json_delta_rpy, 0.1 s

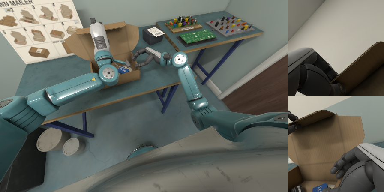R 593 -118 869, 10 89 -45, 98 0 22, 31, tips 16 24 124, 21 70 126, 4 70 125. L 673 8 1012, 98 1 -18, -18 -1 -98, 0, tips 15 -40 123, 18 -52 125, 5 -52 125. Base. Camera 184 -21 1220, 48 -17 -86, -33 -94 0

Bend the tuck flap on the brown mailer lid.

{"right": {"grip": 0.41}, "left": {"position": {"x": -0.8, "y": -0.2, "z": -7.6}, "rotation": {"roll": 0.2, "pitch": -1.6, "yaw": -0.1}, "thumb": {"thumb_x": -0.2, "thumb_y": 2.9, "thumb_z": 0.7}, "index": {"index_x": 0.0, "index_y": -2.0, "index_z": 0.7}, "middle": {"middle_x": -0.1, "middle_y": -1.0, "middle_z": 0.1}}}
